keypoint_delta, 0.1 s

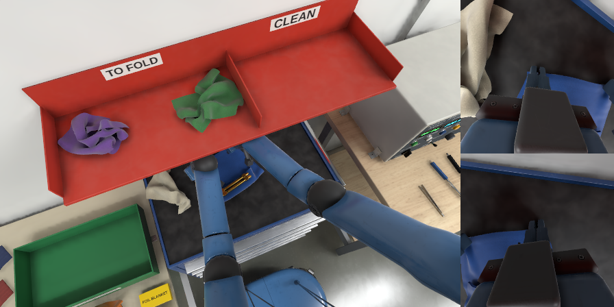R -28 971 522, -30 89 35, 76 0 65, 5. L -154 972 414, -27 91 32, 76 0 65, 4. Base. Camera 991, -2 90 44, 100 2 0

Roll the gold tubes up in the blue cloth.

R501503500497501496504501502 L500502501504499502497499496 B500500500
